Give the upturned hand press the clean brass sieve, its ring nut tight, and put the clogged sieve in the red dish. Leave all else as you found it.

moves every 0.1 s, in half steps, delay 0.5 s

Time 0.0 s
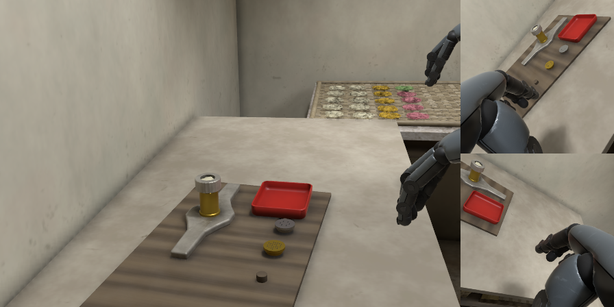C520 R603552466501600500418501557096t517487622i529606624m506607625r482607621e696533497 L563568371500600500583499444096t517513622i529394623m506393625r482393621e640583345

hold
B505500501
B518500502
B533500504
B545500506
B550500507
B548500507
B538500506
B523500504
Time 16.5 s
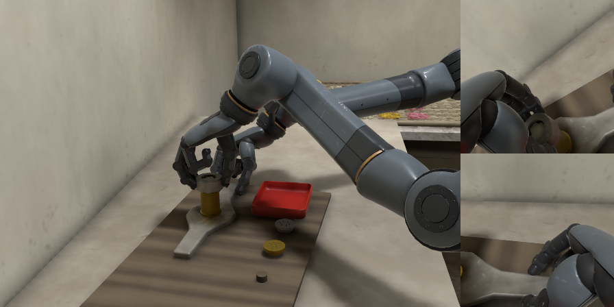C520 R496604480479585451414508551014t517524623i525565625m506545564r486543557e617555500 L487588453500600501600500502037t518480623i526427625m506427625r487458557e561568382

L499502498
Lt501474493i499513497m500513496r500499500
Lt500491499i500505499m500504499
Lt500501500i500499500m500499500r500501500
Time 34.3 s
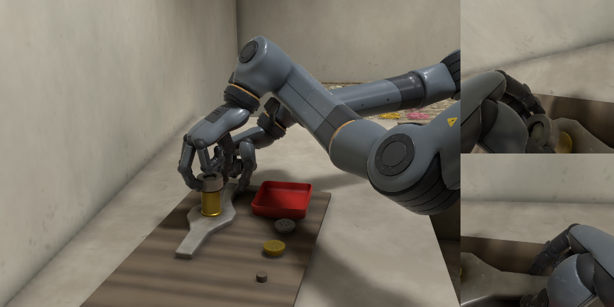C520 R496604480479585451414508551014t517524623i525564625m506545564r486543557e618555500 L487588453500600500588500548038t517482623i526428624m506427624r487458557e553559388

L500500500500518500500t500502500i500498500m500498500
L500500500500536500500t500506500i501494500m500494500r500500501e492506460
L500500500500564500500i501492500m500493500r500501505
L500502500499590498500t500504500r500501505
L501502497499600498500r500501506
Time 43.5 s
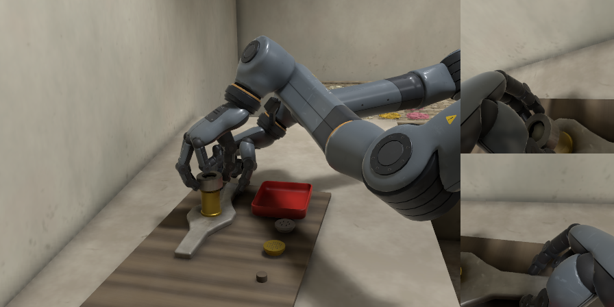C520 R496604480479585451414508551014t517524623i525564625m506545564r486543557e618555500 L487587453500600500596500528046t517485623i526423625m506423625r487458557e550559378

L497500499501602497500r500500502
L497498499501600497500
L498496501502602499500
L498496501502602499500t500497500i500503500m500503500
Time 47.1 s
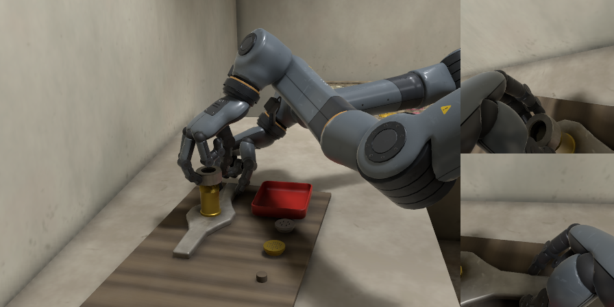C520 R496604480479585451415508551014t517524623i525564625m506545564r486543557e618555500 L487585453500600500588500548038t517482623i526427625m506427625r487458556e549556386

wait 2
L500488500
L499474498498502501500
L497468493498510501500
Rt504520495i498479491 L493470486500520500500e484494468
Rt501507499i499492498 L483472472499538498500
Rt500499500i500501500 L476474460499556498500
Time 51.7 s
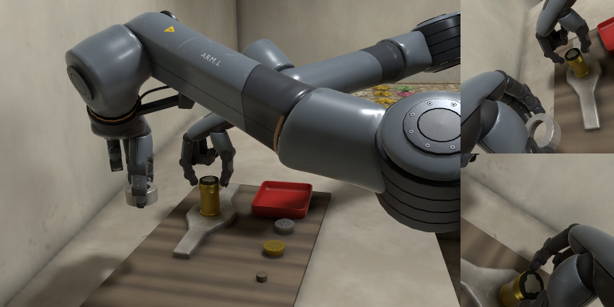C520 R488587454502600500408502539019t517521624i526570625m506544574r487540566e594536480 L465574414500600500515500401038t517482623i526427625m506427625r487458556e540539344

Rt500507499i499491498m500500497r500500497
Rt501508499i499490498m500500497r500500497
Rm500500497r500500497
Rt501509498m500500497r500500497
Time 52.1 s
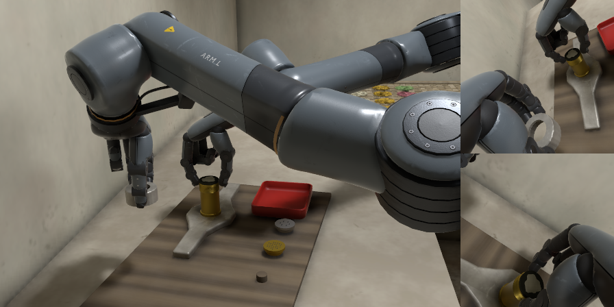C520 R488587454502600500408502539018t517522624i525568625m506544574r487540566e594536480 L465574414500600500515500401038t517482623i526427625m506427625r487458556e540539344

R502496499i499490497m500500497r500500497
R502490499
R502480499t502508499m500500497r500501497
R500470500t502509499m500500497
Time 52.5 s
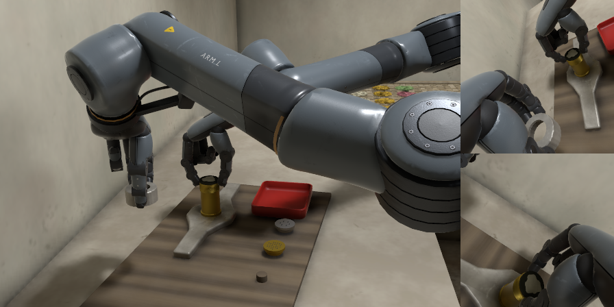C520 R488587454502600500408502539017t516522624i525567625m506544570r487540562e594536480 L465574414500600500515500401038t517482623i526427625m506427625r487458556e540539344

R500468500t502509499i499491498
R502476499t502510498m500501498r500501499
R500486500r500502499
R500494500t502508499i499492498
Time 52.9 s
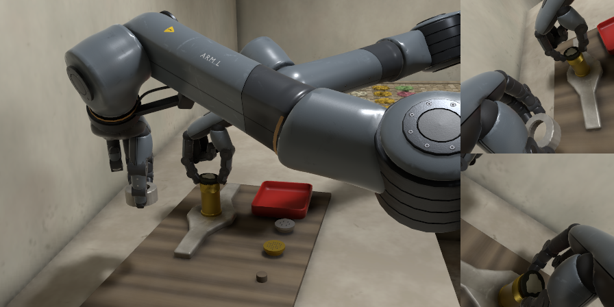C520 R488585454502600500408502539015t516523623i525565624m506544567r487541559e594536480 L465574414500600500515500401038t517482623i526427625m506427625r487458556e540539344

Rt502506499i499493498
Rt502505499i500494498r500500501
Rt502504499i500496499m500500501r500499502
R510500505t501504499i500497499m500499503e506498517
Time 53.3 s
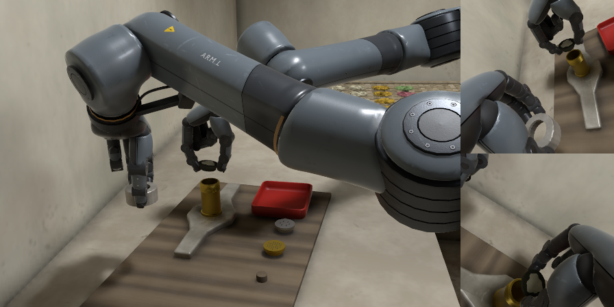C520 R488580454502600500408502539015t516524623i525566625m506545564r487542557e594534481 L465574414500600500515500401038t517482623i526427625m506427625r487458556e540539344

R528500511t501507499i499494499r500499502
R552502519t501510498i499491498m500500501r500500501
R574508526500502500500m500501499r500500499
R586520530t501510498i499490497m500501498r500501498
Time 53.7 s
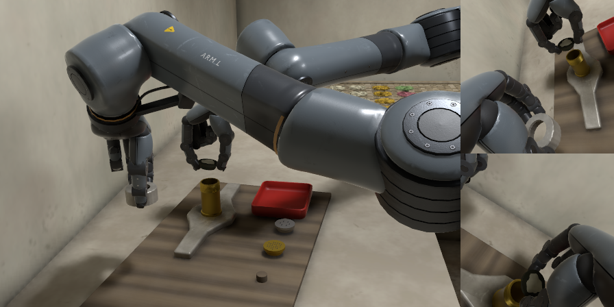C520 R488580454502600500408502539016t517523623i525566625m506545564r486543557e594534481 L465574414500600500515500401038t517482623i526427625m506427625r487458556e540539344

R587534532500504500500t501509499i499491498
R581544529499506498500t501508499i499492498e562536552
R574548526499504498500t502507499i499493498m500500499e558530542
R561542520499504498500t502506499i499495498e550524531
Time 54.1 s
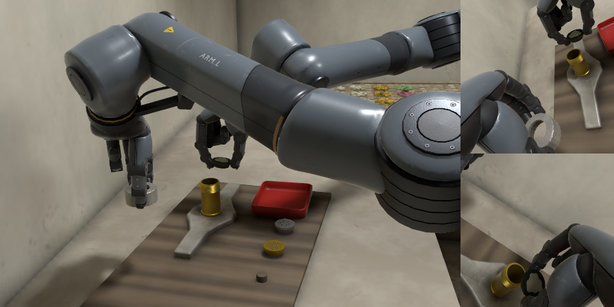C520 R498581458501600500408501539015t517523623i525566625m506545566r487542559e600539493 L465575414500600500515500401038t517482623i526427625m506427625r487458556e540539344

R542530514t502504499i500496499m500499501r500499502
R522514507t502503500i500497500m500499503r500499503
R509506501t501505499i499495499m500499504r500499503
Rt501507499i499493498m500500502r500500501
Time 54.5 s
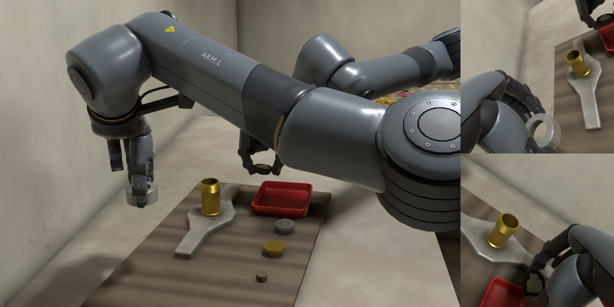C520 R516589464501600500409501542016t516523623i525565625m506545564r486543557e614547504 L465574414500600500515500401038t517482623i526427625m506427625r487458556e540539344

Rt500506499i499494498
Rt501504499i500496499
R500508500m500500501r500499501
R497526499t501505499
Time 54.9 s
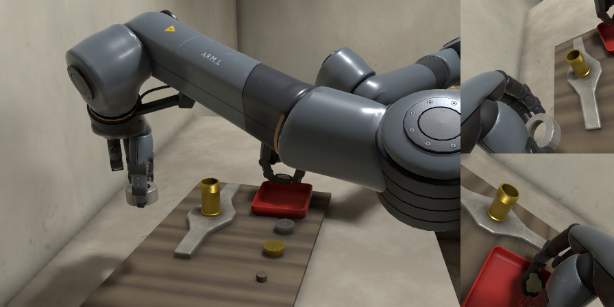C520 R522594466501600499410501543016t517523624i525566625m506544566r487542559e620549507 L465574414500600500515500401038t517482623i526427625m506427625r487458556e540539344

R496536500t501508499i499494499 Lt503484498i500509498m500507498r500499500
R496534500t501509499i499492498m500500498r500501498
R498528501m500500497
R500522500t501507499i499493498
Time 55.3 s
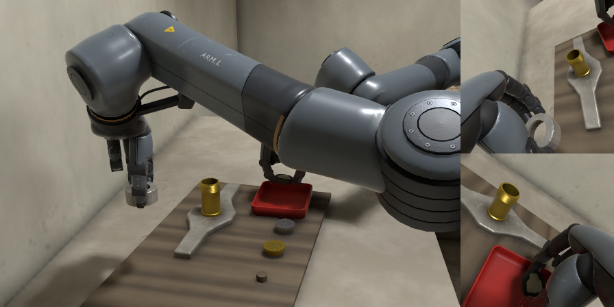C520 R522594466501600499410502543016t517522623i525566625m506544567r487542560e619549507 L465574414500600500515500401038t517482623i526427625m506427625r487458556e540539344

R502514499t501505499i499495499
R502506499t501504499i500496499m500500501r500500501
Rt501503500i500497500m500500503r500499502
Rt501501500i500499500m500500504r500499503
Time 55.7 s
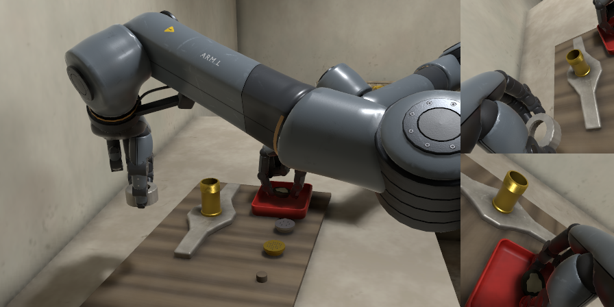C520 R521602466502600499410502543015t517523624i525566625m506544566r487542559e620552505 L465574414500600500515500401038t518482624i526427625m506428625r486457556e540539344

Rt501503500i500498500m500500504r500499503
Lt501484497
R502502499t501503500i500499500m500500502r500500502
Rt500501500m500500501r500500501
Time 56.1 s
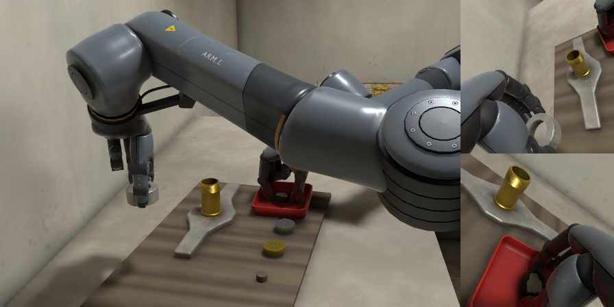C520 R521603466501600499410501543016t517522624i525566625m506544566r487542559e620552505 L465574414500600500515500401038t518482624i526427625m506428625r486457556e540539344

R500502500t500499500i500499500m500500499r500500499
Ri500501500
Rt500498500i500502500
Rt500498500i500503500
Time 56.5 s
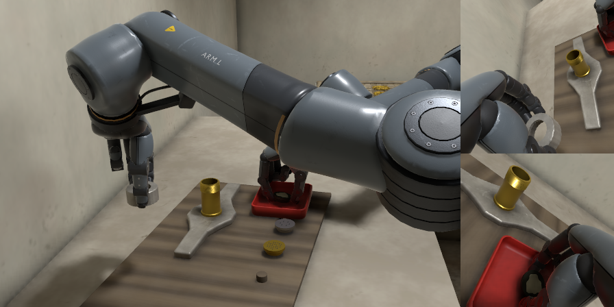C520 R521603466501600499410501543017t517522624i525566625m506544570r487541562e620552505 L465574414500600500515500401038t518482624i526427625m506428625r486457556e540539344

Rt500497500i500504500
Rt500494500i501512500m500500502r500500502
Ri501513500m500500504r500499504
Rt500497500i501512500m500500504
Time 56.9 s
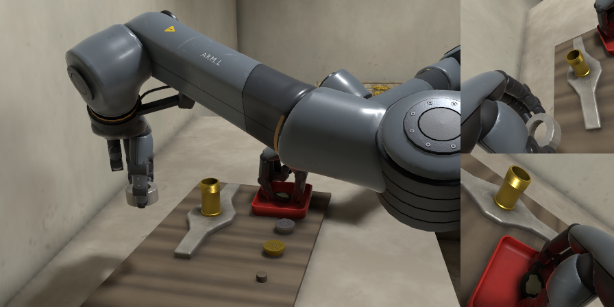C520 R521603466501600499410501543018t517520624i525566625m506544569r487541561e620552505 L465574414500600500515500401038t517482624i526427625m506428625r486457556e540539344

Rt500501500i501508500m500500503r500500503 Lt500484497
R501490502m500500502r500500502
R501470502
R496454484t500499499i500499500
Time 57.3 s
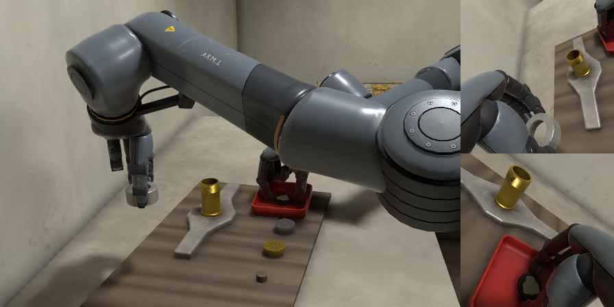C520 R521603466501600499410501543028t517515624i526574625m506544571r487541563e620552505 L465574414500600500515500401038t517482624i526427625m506428625r486457556e540539344

R492448456i500497500e470482488
R489458425500498500500i500496500e457486471
R485482408502496499500e454496451
R481498398500496500500e454500438
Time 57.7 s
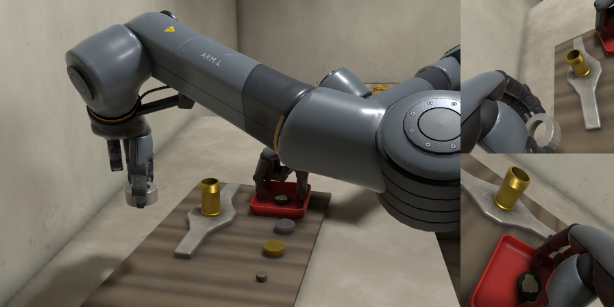C520 R522600466501600499410502543031t517516624i527582625m506544574r487540566e620552505 L465574414500600500515500401038t516482624i526427625m506427625r486457556e540539344

R483502397500496500500e456500433
R485506403e460500434
R488512411500498500500e467498435
R490514427
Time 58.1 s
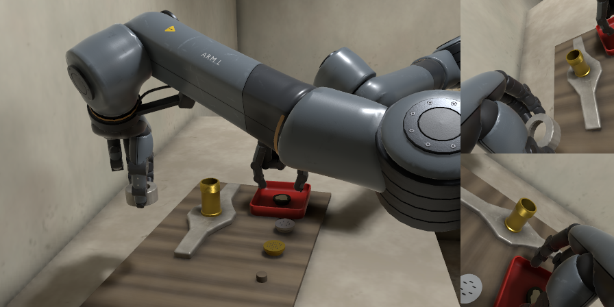C520 R519592451501600500409501542030t517514623i526578625m506544574r487540567e612549499 L465574414500600500515500401038t516482624i526427625m506427625r486457556e540539344

R493512453
R495506476499498503500
hold
hold
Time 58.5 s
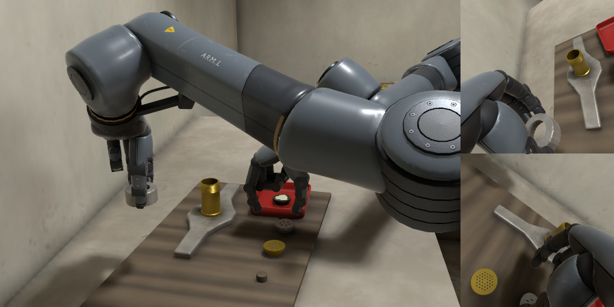C520 R516593430502600500408502540030t517514623i526578625m506544574r487540567e603549484 L465574414500600500515500401038t516482624i526427625m506427625r486457556e540539344

R502500499 Lt503484497
hold
hold
R500512500
